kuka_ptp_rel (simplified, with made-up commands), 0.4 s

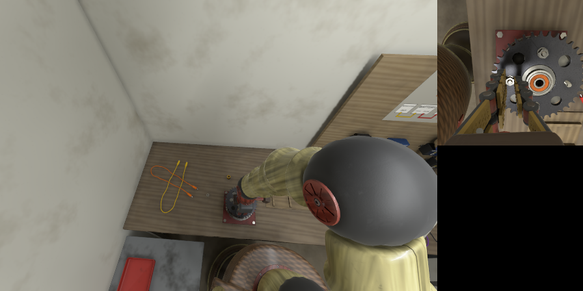R joints -38 -4 43 124 -1 17 -70, 284 194 135, 0 -1 -100, 94 33 -1, 12. Torso joints 295. Base. Camera 42 218 976, 53 20 -82, 35 -94 0

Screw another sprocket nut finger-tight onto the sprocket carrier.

PTP_REL {A1 0.29, A2 -0.11, A3 0.17, A4 -0.09, A5 0.51, A6 0.12, A7 42.93}
GRIP(0.0)
